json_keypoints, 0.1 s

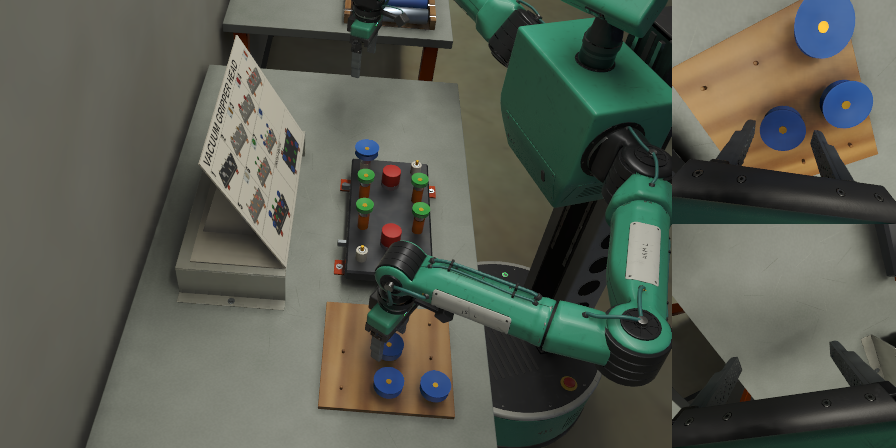R 401 -401 170, 0 0 -100, 61 79 0, 110. L 581 335 53, -1 1 -100, 81 59 0, 69. Base. Camera 945 1016 1151, -23 -65 -72, -96 28 5
{"right": {"points": [401.7, -400.7, 290.3, 362.0, -452.5, 170.6, 440.6, -349.5, 170.1]}, "left": {"points": [581.7, 334.2, 172.8, 617.0, 361.4, 52.8, 545.1, 308.7, 52.8]}, "base": [0.0, 0.0, 0.000]}

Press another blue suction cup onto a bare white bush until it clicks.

{"right": {"points": [402.0, -400.8, 290.6, 362.1, -452.6, 170.8, 441.0, -349.3, 170.4]}, "left": {"points": [581.4, 333.6, 151.6, 616.6, 360.7, 31.5, 544.8, 308.1, 31.6]}, "base": [0.0, -0.1, 0.000]}
